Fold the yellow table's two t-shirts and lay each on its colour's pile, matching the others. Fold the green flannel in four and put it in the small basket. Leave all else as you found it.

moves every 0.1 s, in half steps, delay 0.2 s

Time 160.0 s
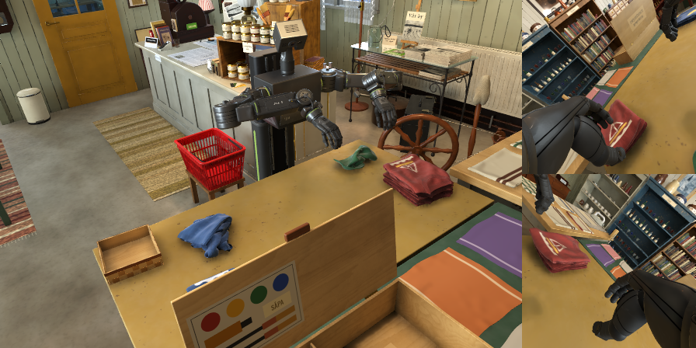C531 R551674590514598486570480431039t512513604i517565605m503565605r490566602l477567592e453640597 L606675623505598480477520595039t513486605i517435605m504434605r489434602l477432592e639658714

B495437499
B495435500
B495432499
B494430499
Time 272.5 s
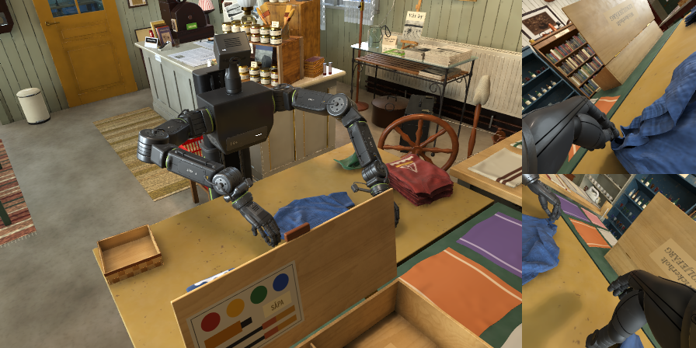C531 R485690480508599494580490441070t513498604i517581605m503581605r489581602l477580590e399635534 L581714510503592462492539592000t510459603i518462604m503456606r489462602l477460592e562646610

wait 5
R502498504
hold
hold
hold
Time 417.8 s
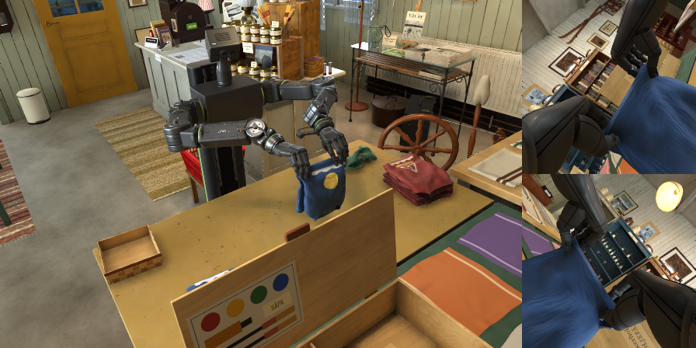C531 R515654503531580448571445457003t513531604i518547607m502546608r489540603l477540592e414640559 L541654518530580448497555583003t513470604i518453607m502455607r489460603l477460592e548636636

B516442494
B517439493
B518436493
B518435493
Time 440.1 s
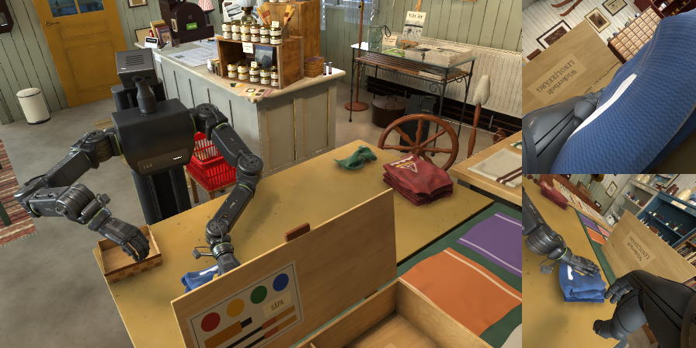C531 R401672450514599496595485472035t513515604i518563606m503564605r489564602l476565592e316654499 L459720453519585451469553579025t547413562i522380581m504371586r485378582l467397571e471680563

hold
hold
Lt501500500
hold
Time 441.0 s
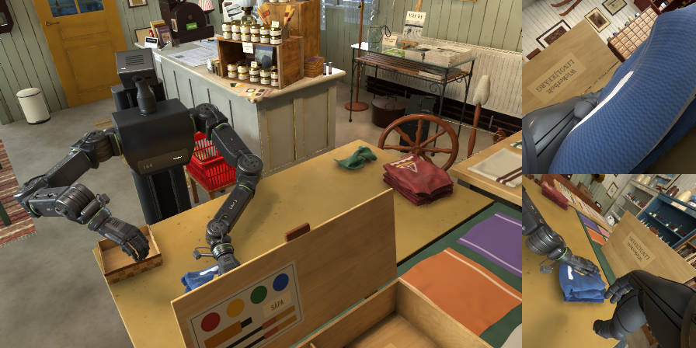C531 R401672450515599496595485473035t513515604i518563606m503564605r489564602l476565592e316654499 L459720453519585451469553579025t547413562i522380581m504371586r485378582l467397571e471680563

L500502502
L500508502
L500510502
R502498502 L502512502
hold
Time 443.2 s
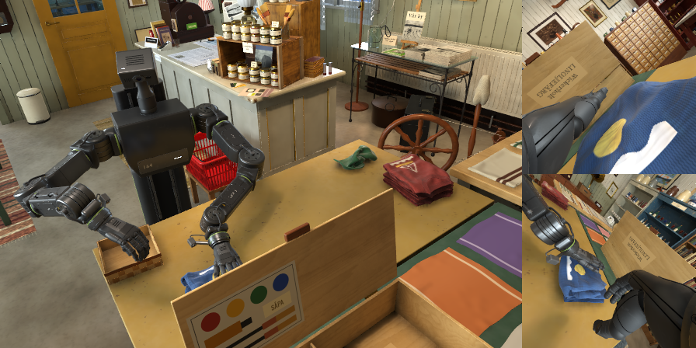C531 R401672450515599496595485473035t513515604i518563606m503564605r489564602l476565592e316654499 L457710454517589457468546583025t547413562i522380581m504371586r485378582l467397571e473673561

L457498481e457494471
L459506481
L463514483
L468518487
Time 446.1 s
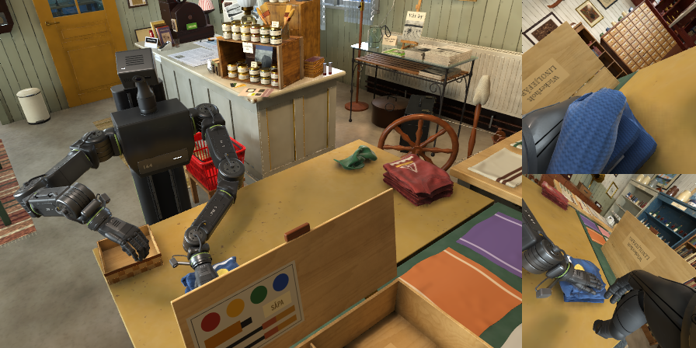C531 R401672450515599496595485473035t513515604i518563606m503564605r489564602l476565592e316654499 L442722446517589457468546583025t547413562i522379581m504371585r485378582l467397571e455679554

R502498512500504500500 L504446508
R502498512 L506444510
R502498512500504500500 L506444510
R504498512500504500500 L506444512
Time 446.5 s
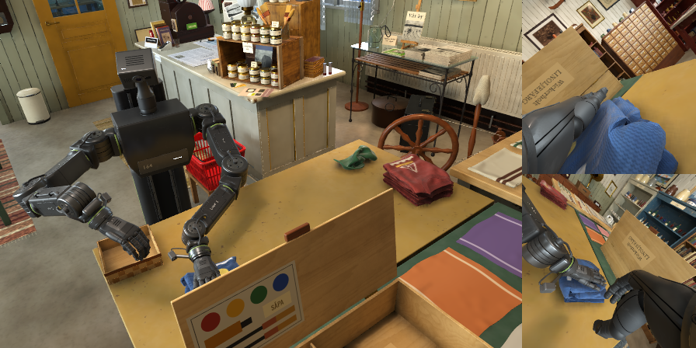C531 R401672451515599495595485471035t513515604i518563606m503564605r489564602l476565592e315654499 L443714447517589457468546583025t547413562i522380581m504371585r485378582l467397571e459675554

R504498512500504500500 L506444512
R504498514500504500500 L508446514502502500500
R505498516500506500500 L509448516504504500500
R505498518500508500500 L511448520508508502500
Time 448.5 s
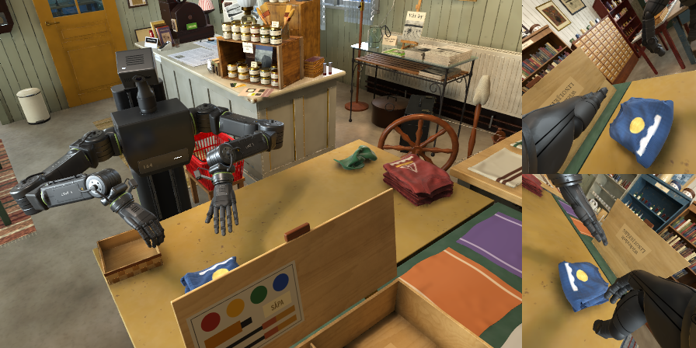C531 R409674466513599493585485449035t513515604i518563606m503564605r489564602l476565592e313653500 L455677482502598479495521598025t547413562i522380581m504371585r485378582l467397571e492652576

R509502518500506500500 L516490555508508502500
L511492538
L505496520504502500500
hold
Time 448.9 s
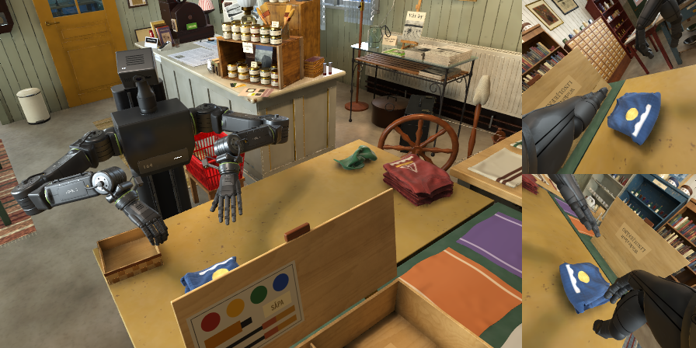C531 R410674469513599492583485446035t513515604i518563606m503564605r489564602l476565592e314653500 L458675492500599484500516599025t547413562i522380581m504371585r485378582l467397571e497652584

hold
hold
R500498504
hold
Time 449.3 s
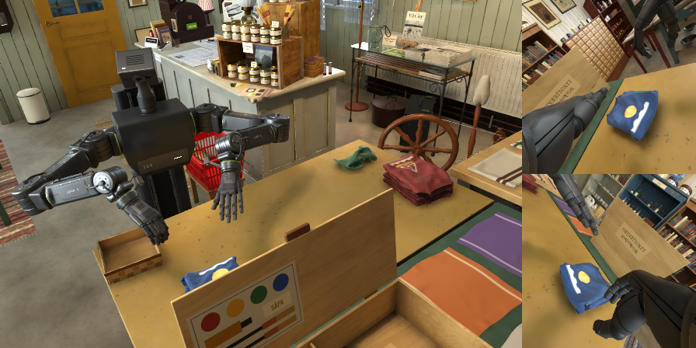C531 R411674469513599492583485446035t513515604i518563606m503564605r489564602l476565592e314653500 L458674494500599485501515599025t547413562i522380581m504371585r485378582l467397571e498651586

Lt503502501i500501502
Lt516516510i499508509m500505506r500502502
Lt518540525i497519517m500518514r501509509l501503503
Lt499563537i496526519m500526517r502515513l504506507
Lt463575533i497518512m500532513r503519514l507511511
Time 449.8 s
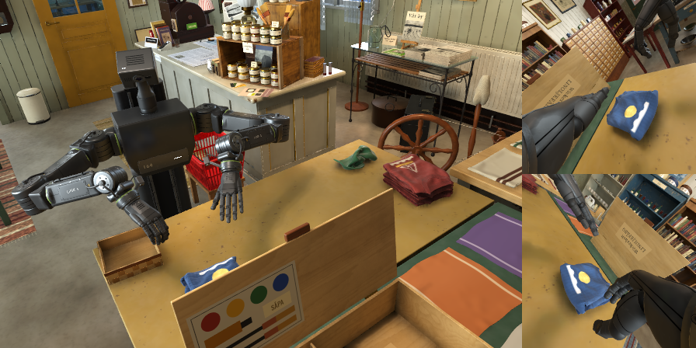C531 R411674469513599492583485446035t513515604i518563606m503564605r489564602l476565592e314653500 L459674494500599485501515599027t552417565i522382584m504372587r485379582l467397571e498651586

Lt451559517i498513507r503522511l508513511
Lt465535503r502516507l505508507
Lt485516497m500503500r501509503l503505503
Lt492506498
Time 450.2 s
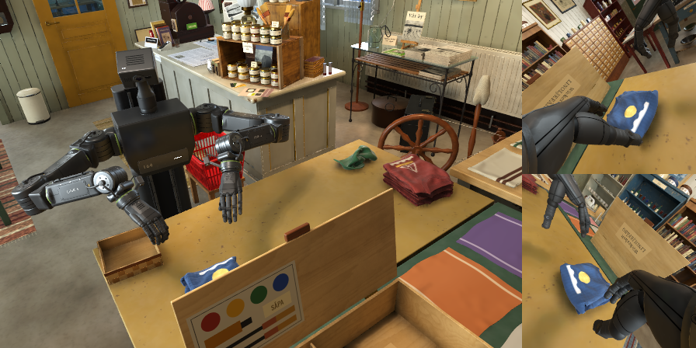C531 R411674469513599492583485446035t513515604i518563606m503564605r489564602l476565592e314653500 L458674494500599485501515599075t532495606i518407603m504407605r488401599l474407582e498651586

B500501500
B498505500
Lt499501500 B497511500
B495518501
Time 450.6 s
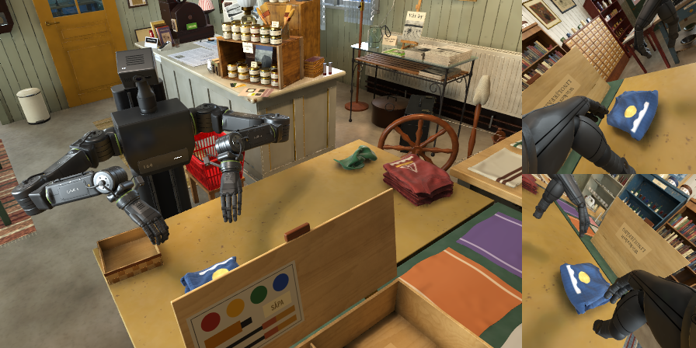C531 R411674469513599492583485446035t513515604i518563606m503564605r489564602l476565592e314653500 L459674494500599485501515599081t514510603i517411604m504410605r489410602l477415587e498651586

R504498506498500502500 B493524502
B492529502
B491534501
B489538501
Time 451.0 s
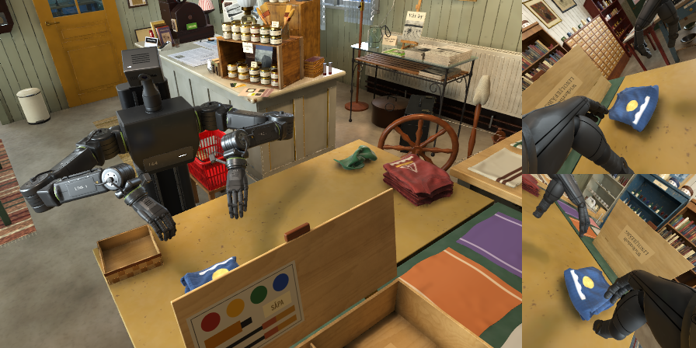C531 R416674474513599492583485446035t513515604i518563606m503564605r489564602l476565592e320653505 L464674499500599485500515599081t513511603i517411604m504410605r489410602l478415587e504651592

B487543502
B486548503
B485552503
B484556503
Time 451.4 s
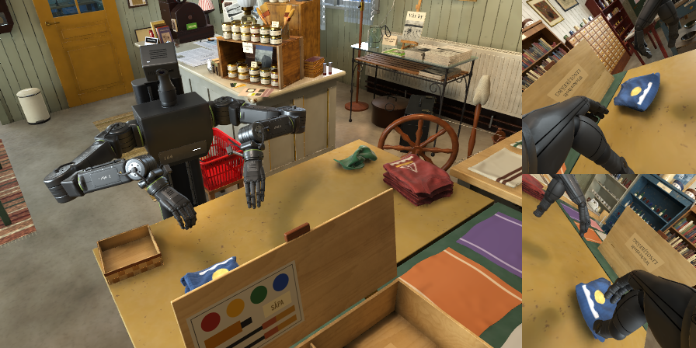C531 R430675486513599492583485447035t513515604i518563606m503564605r489564602l476565592e333653516 L477674511500599485500515599081t513511603i517411604m504410605r489410602l478415587e517651604

B483559503
B482562503
B481565503
B481567503
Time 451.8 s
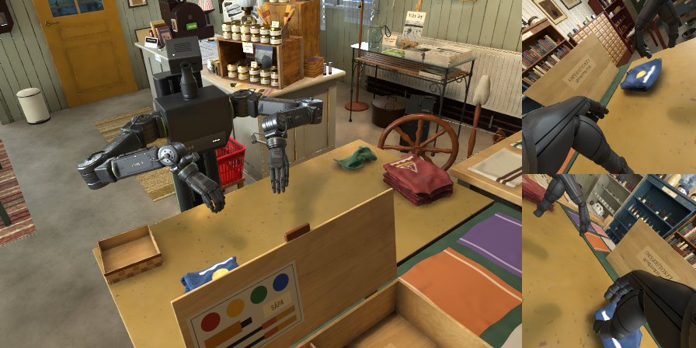C531 R450675504513599492584485448035t513515604i518563606m503564605r489564602l476565592e353653533 L497674530500599485499515599081t513511603i517411604m504410605r489410602l478415587e535651623

B480568504
B480569504
R500498502 B480569503
B480569503
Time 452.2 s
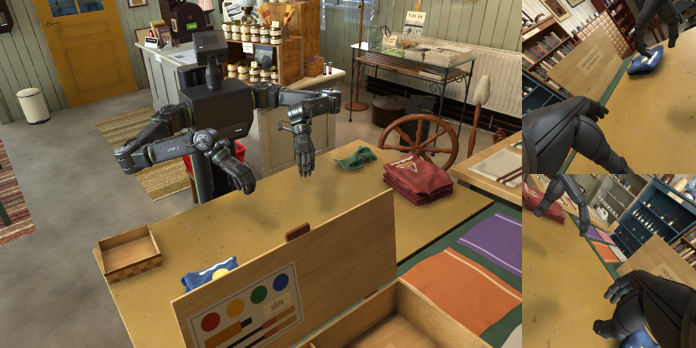C531 R473674526513599492584485448035t513515604i518563606m503564605r489564602l476565592e376653554 L520674552500599485498515599081t513511603i517411604m504410605r489410602l478415587e558651645

B480569504
B481568504
B481566503
B481564503
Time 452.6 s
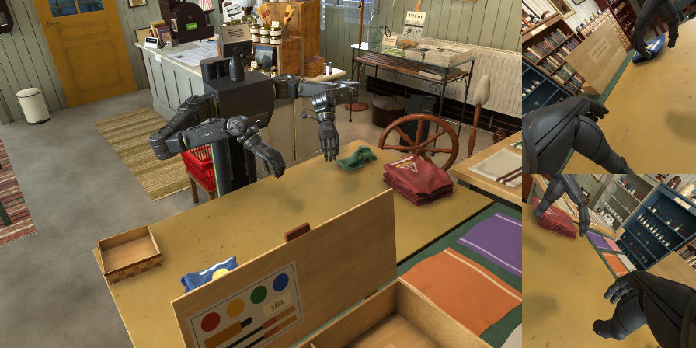C531 R497674549513599492585485449035t513515604i518563606m503564605r489564602l476565592e400653576 L544674575501599485497515599081t513511603i517411604m504410605r489410602l478415587e581651669

B482562503
B483559503
B484556503
B485552503
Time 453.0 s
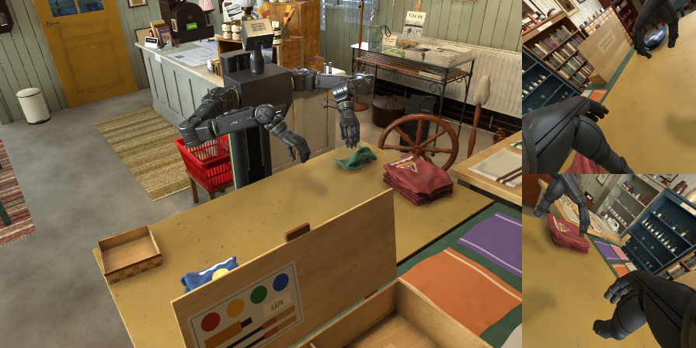C531 R520674571513599492585485450035t513515604i518563606m503564605r489564602l476565592e422653596 L567674598501599485496515599081t513511603i517411604m504410605r489410602l478415587e602651692

B486548502
B488543502
B489538502
B490533502
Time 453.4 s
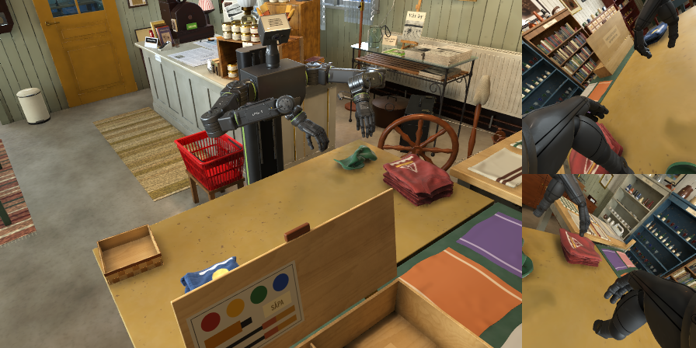C531 R538674589513599492586485451035t513515604i518563606m503564605r489564602l476565592e440653614 L585674616501599485495515599081t513511603i517411604m504410605r489410602l478415587e619651710

B492528501
B494523501
B495517501
B497511501
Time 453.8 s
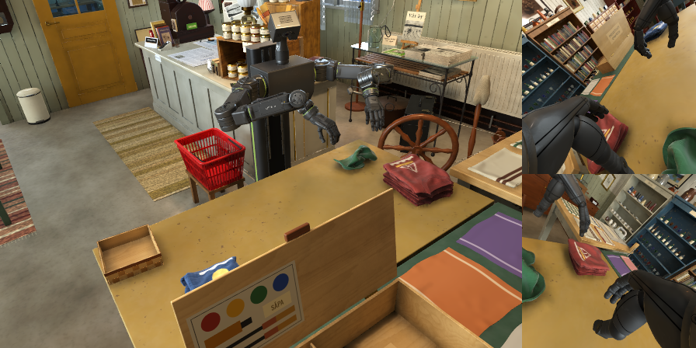C531 R550674600513599492586485451035t513515604i518563606m503564605r489564602l476565592e451653625 L596674628501599485495515599081t513511603i517411604m504410605r489410602l478415587e630651722

B499505500
hold
hold
hold
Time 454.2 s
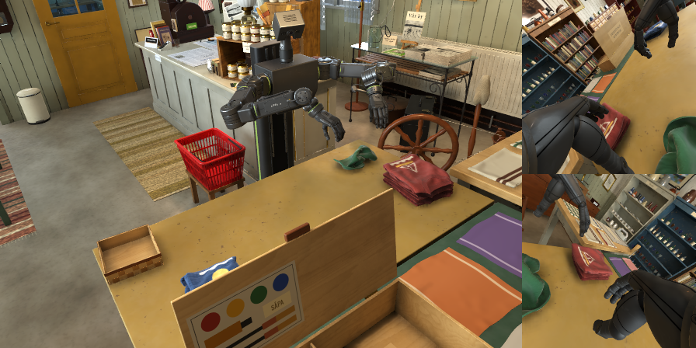C531 R554674604513599492586485452035t513515604i518563606m503564605r489564602l476565592e456653628 L600674632501599485494515599081t513511603i517411604m504410605r489410602l478415587e634651726

hold
hold
hold
hold
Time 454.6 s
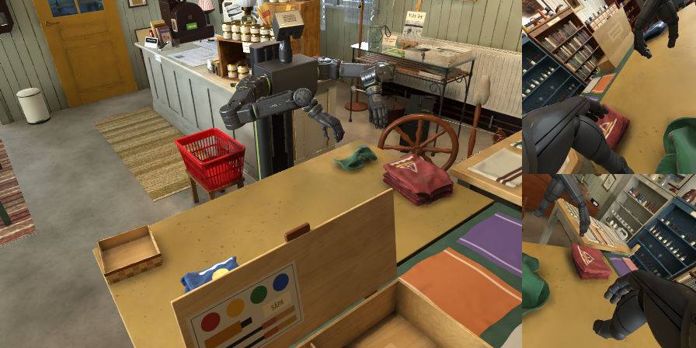C531 R554674604513599492586485451035t513515604i518563606m503564605r489564602l476565592e455653628 L600674632501599485495515599081t513511603i517411604m504410605r489410602l478415587e634651726

R500508510500496502500t500496500i500504500m500504500r500504500l501505500 L500506514502504500500t500495501i500508501m500504500r500504500l499504502
R501516522500492502500t500490500i500510500m500509500r500510500l501510500 L499516528502508500500t500489501i500514501m500510500r500510500l499509504
R503522530502490504500t500491500 L501522538504512500500t500487501i500515501m500512500r500512500l500512504
R503526532502490504500l500504500 L503526542506514498500i500513500m500512500r500512500l500506502
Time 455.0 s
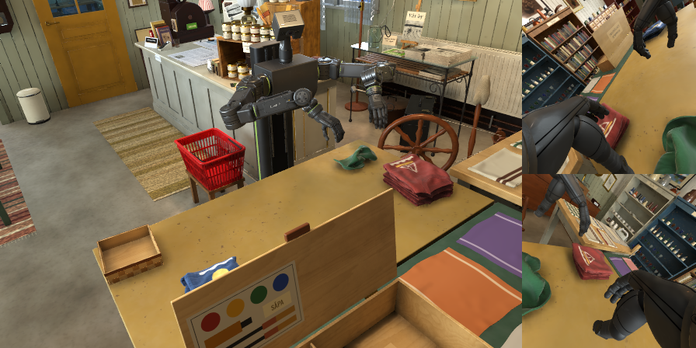C531 R554675605513599493587485453040t513513604i518566606m503566605r489566602l477568592e455653628 L600675633501599486496514599081t513509604i517416605m504413605r489413602l477418589e634651727

R503528536502488506500 L502528546506516498500i500505500m500512500r500512500l500503500
R503532538502486506500 L500532550506518500500t500498499i500504500m500505500r500505500l499500499
R503534542502484506500 L502534554508520500500t500497498m500505500r500505500l499499499
R503536544504484506500 L502536558508520500500t500498500i500501500m500501500l499499498
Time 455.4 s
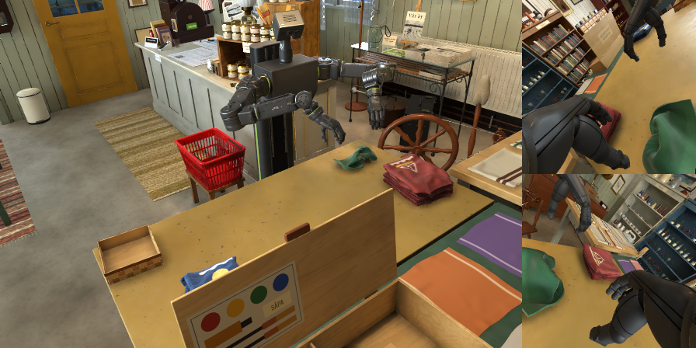C531 R554679610511599494590488457054t513506604i518573606m503572605r489573602l477575592e455655628 L600679639501599488503512599055t513496606i517430605m504427605r490427602l478430593e636653733

R505536544504484508500 L502536558508520498500t500491500i500507499m500505499
R505536544504484508500 L500538558508520498500t500499500i500501500m499502500l499495498
R503536542502484506500 L500536556508520498500t500497499l500499499
R503536540502484506500 L500534554508520500500
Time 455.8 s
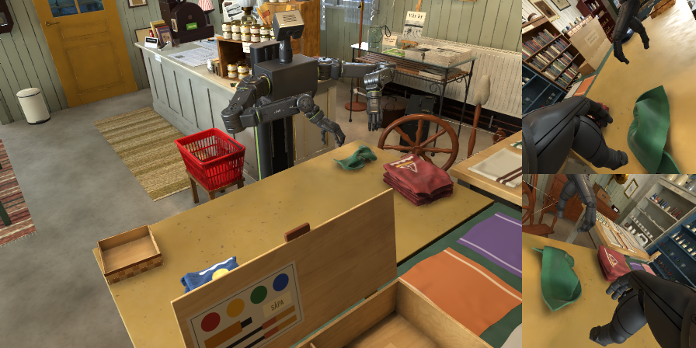C531 R555686617507600497594492466054t513506604i518573606m503572605r489573602l477575592e456657629 L601686649500600492515508598048t513492605i517433605m504431605r490431602l477432592e639656742

R503532538502486506500 L500532550508518500500t500498500
R503528534502488506500 L501528544506516500500
R501526532502488504500 L501526540506514500500
R501522528502490504500 L501522536504512498500
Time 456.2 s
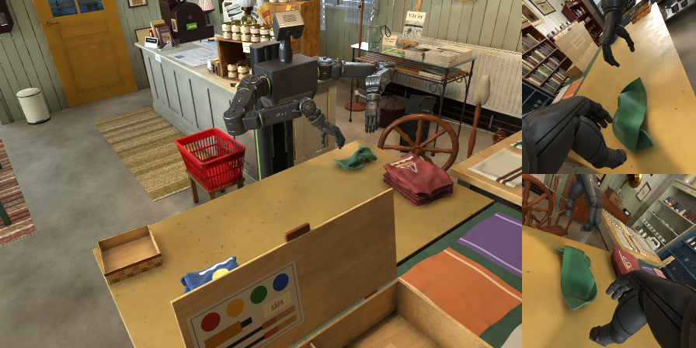C531 R556693625502600499597497476054t513506604i518573606m503572605r489573602l477575592e457660628 L601693660500600497529503596044t513489604i517433605m503432605r490431602l477431591e640658750

R499514518 L499516526504508500500
hold
R498502504500498500500
L498498500
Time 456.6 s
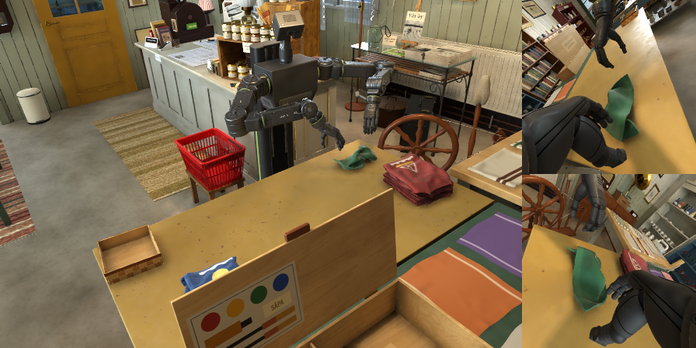C531 R556697629500600499598500481054t513506604i518573606m503572605r489573602l477575592e459662628 L602697665500600499535501594044t513489605i517433605m503432605r490431602l477431591e640659755

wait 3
R498498500
hold
hold
R498500500
hold
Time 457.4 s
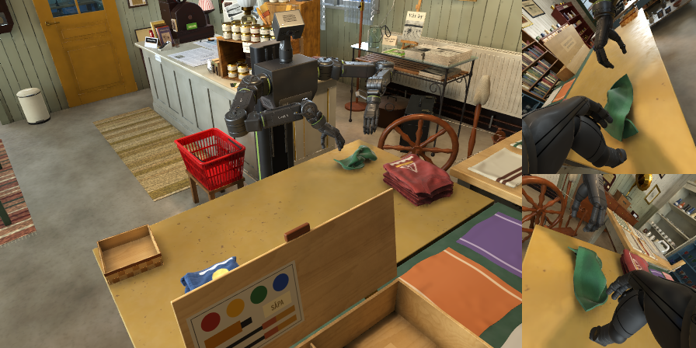C531 R556697629500600500598500482054t513506604i518573606m503572605r489573602l477575592e459662628 L602697665499600500535500594044t513489605i517433605m503432605r490431602l477431591e640659755

hold
R500506502
R502512504
R506518504500498500500
R506520504500496498500
R508524506
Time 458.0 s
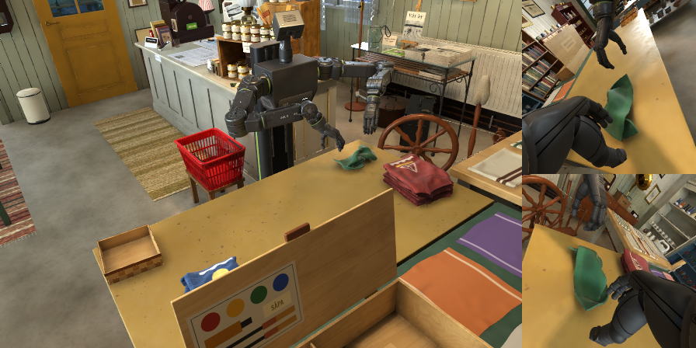C531 R556698629500600500598500482054t513506604i518573606m503572605r489573602l477575592e459662629 L602697665499600500535500594044t513489605i517433605m503432605r490431602l477431591e640659755

R506526506500496498500
R506528506e506508500
R506530504500496498500
R506532504
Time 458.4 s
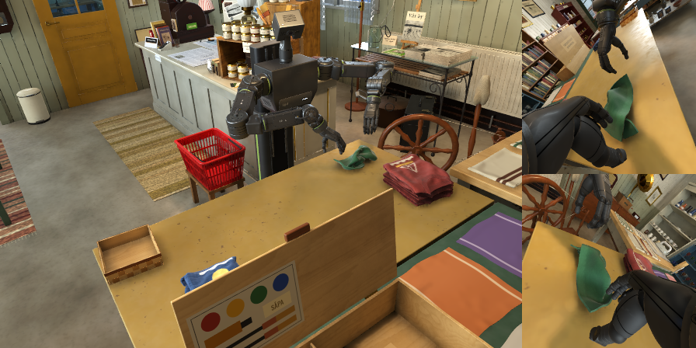C531 R558703630501600500599499484054t513506604i518573606m503572605r489573602l477575592e460665629 L602697665499600500535500594044t513489605i517433605m503432605r490431602l477431591e640659755

R504534504500496498500
R502534502
R502532502498498498500
R502530502
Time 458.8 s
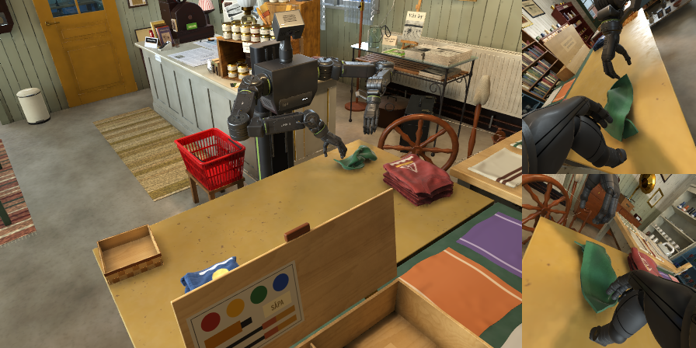C531 R559708630502600500599498486054t513506604i518573606m503572605r489573602l477575592e460667629 L602697665499600500535500594044t513489605i517433605m503432605r490431602l477431591e640659755

R500528502500500498500
R500526502
R498524502500500498500
R498524502
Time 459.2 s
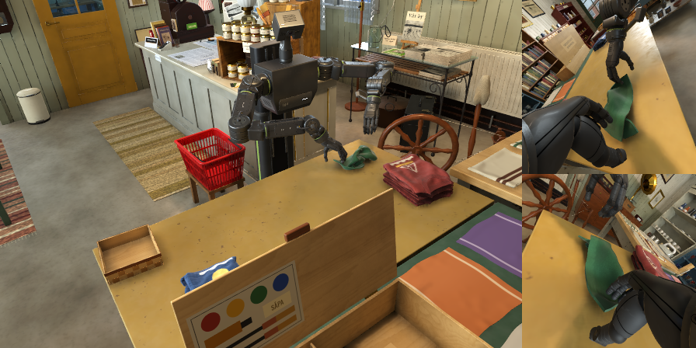C531 R560714630503600499599497487054t513506604i518573606m503572605r489573602l477575592e460670630 L602697665499600500535500594044t513489605i517433605m503432605r490431602l477431591e640659755

R498520500
R500514500
hold
hold
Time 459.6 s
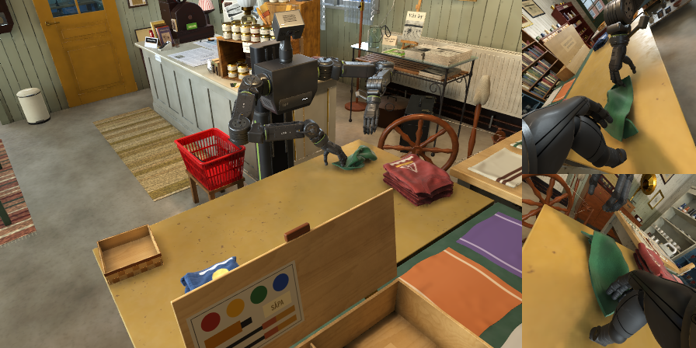C531 R560718631503600500599497487054t513506604i518573606m503572605r489573602l477575592e460672630 L602697665499600500535500594044t513489605i517433605m503432605r490431602l477431591e640659755

Rm500501501
hold
Rt500504500i500498500m500498501r500497500l500498500
R500502502500500500500t500506500i500496500m500495500r500495500l500496500
R504502502i500496500m500495500r500495500l500496500
R504502500t500505500i500495500m500495500r500495500l500496500
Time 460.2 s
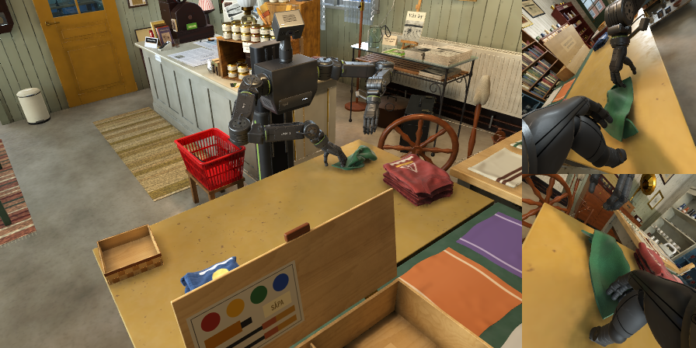C531 R560719630504600499599496487053t513506604i518573605m503572605r489573602l477574592e460672630 L602697665499600500535500594044t513489605i517433605m503432605r490431602l477431591e640659755

R506500500t500504500i500495500m500495500r500495500l500496500
R506500500t500504500i500495500m500495500r500495500l500496500
R506502500t500504500i500495500m500495500r500495500l500496500
R504502500t500504500i500495500m500495500r500495500l500496500
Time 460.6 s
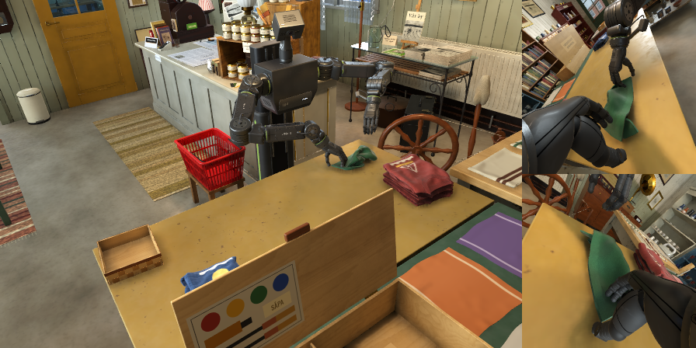C531 R561719630504600499599496487042t513513604i518568605m503567605r489566602l477568592e461673630 L602697665499600500535500594044t513489605i517433605m503432605r490431602l477431591e640659755

R504502500t500504500i500495500m500495500r500495500l500496500
R504502500t500504500i500494500m500495500r500495500l500496500
R506502500t500504500i500494500m500495500r500495500l500496500
R506502500t500504500i500494500m500495500r500495500l500496500
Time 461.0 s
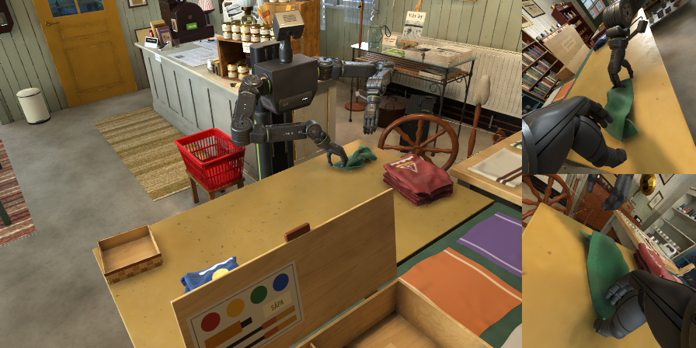C531 R562719630504600499599496487032t513517604i518563606m503561605r489560602l477563592e462673630 L602697665499600500535500594044t513489605i517433605m503432605r490431602l477431591e640659755

R506502500t500504500i500494500m500495500r500495500l500495500
R504502500t500504500i500494500m500495500r500495500l500495500
R504502500t500504500i500493499m500495500r500495500l500494500
R504502500t500504500i500493499m500495500r500495500l500494500
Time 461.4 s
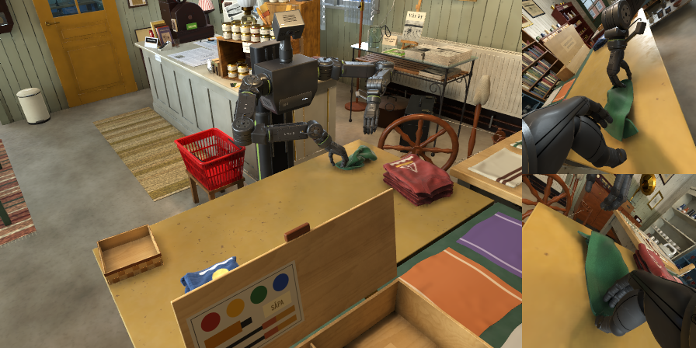C531 R564719630504600499599496487021t513522605i518556606m503555605r489554602l477558592e464673630 L602697665499600500535500594044t513489605i517433605m503432605r490431602l477431591e640659755

R504502500t500505500i500494500m500495500r500495500l500494500
R506502500t499505500i500495500m500496500r500495500l500494500
R506502500t499505500i500495500m500496500r500495500l500494500
R506502500t500505500i500494500m500496501r500494500l501494500
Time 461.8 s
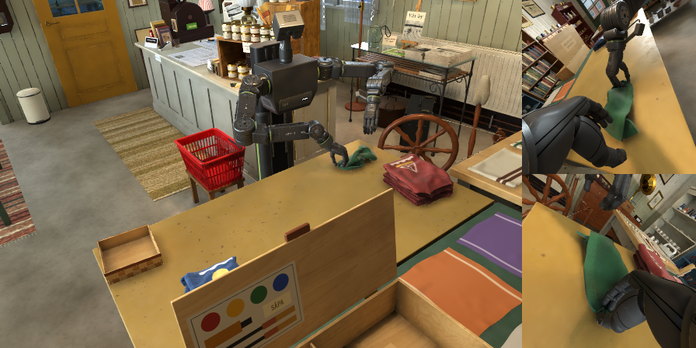C531 R565719630504600499599496487011t513526605i518550605m503550605r489548602l476551592e465673630 L602697665499600500535500594044t513489605i517433605m503432605r490431602l477431591e640659755

R504502500t500506500i500495500m500496501r500494500l501494499
Rt500507499i500494498m500495500
R500504502t500504499m500494500l500497500
Rt501512496i499494498m500497499
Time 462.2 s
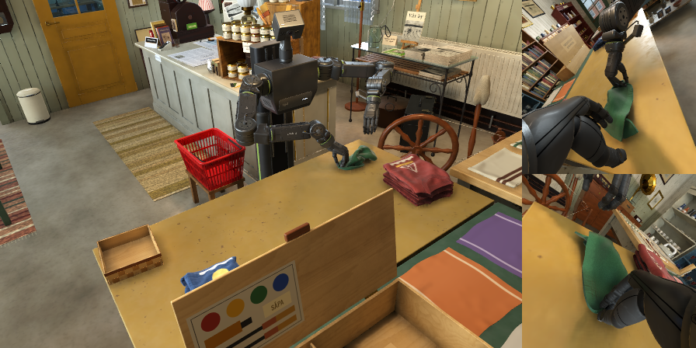C531 R566719630504600499599496487002t513529606i518544606m503544606r489541603l477542592e467673630 L602697665500600500535500594044t513489605i517433605m503432605r490431602l477431591e640659755

Rt503528488i498487494m501494496
Rt505541477i497479490m501491494
Rt507544472i497477487m501489493
hold
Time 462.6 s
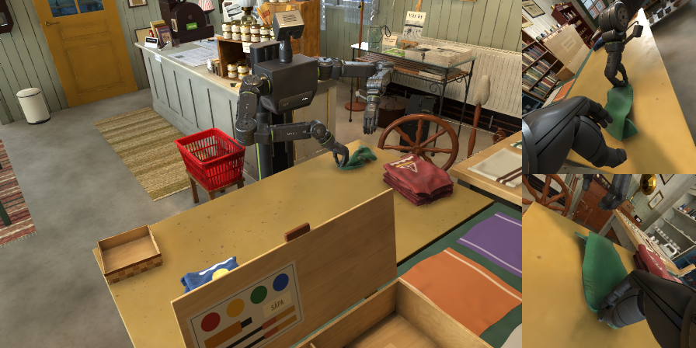C531 R566719630504600499599496487000t513529606i518543606m503542606r489539602l477540592e467673630 L602697665499600500535500594044t513489605i517433605m503432605r490431602l477431591e640659755

hold
Ri497476486
Rm500488493
hold
R498500500
R500492500
